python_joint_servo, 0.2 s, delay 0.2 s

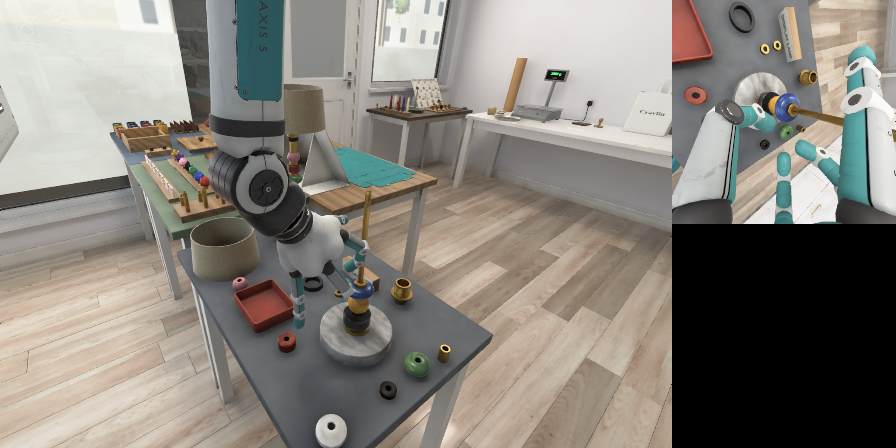R joints -7 51 134 0 -41 72, 508 53 198, 59 7 -81, 36 -91 18, 36, tips 0 -29 138, 102 -33 139, 12 18 136, -16 22 138, -99 -32 141. Torso joints 850. Base. Camera 241 -292 528, 53 71 -48, 81 -58 4
arm.servo_j([-0.118, 0.892, 2.338, 0.003, -0.720, 1.254])
arm.gripper.move(0.036)
arm.move_thumb(0.000, -0.029, 0.138)
arm.move_index(0.102, -0.033, 0.139)
arm.move_middle(0.012, 0.018, 0.136)
arm.move_ring(-0.016, 0.022, 0.138)
arm.move_little(-0.099, -0.032, 0.141)
torso.move(0.850)
base.move(0.000, 0.000, 0.000)

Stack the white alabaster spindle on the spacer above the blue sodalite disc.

arm.gripper.move(0.042)
arm.move_thumb(0.000, -0.030, 0.139)
arm.move_index(0.073, -0.024, 0.153)
arm.move_middle(0.013, 0.018, 0.141)
arm.move_ring(-0.021, 0.029, 0.145)
arm.move_little(-0.082, -0.026, 0.150)
